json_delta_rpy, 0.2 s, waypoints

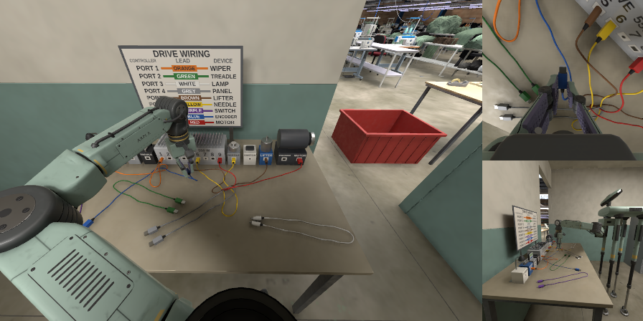R 721 207 95, 2 2 -100, 60 -80 0, 15. Base. Head 0 40. Camera 241 0 544, 77 0 -64, 0 -100 0

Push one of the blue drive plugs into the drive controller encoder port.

{"arm": {"position": {"x": 50.2, "y": -66.4, "z": -8.7}, "rotation": {"roll": 0.2, "pitch": -0.6, "yaw": -33.5}, "grip": 0.00}, "base": {"forward": 0.0, "left": -0.4, "turn_left": 0.0}}
